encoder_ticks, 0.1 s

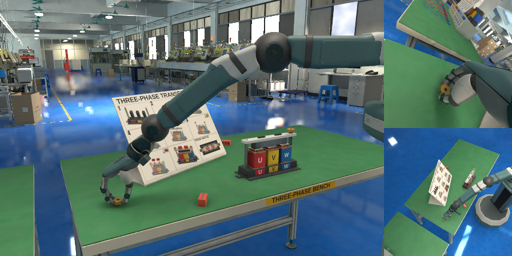R joints 5 80 49 14 0, 813 -46 21, 0 0 -100, 100 -8 0, 22, tips 15 28 124, 24 65 125, 6 64 125. Torso joints 716. Base. Camera 557 756 416, 5 -97 -23, -100 -5 -1
2101,2956,2605,2211,2049,22,15,28,124,24,65,125,6,64,125,716,0,0,2048

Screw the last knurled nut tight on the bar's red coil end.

2112,2880,2721,2153,2050,7,16,36,122,23,61,124,6,59,124,716,0,0,2048
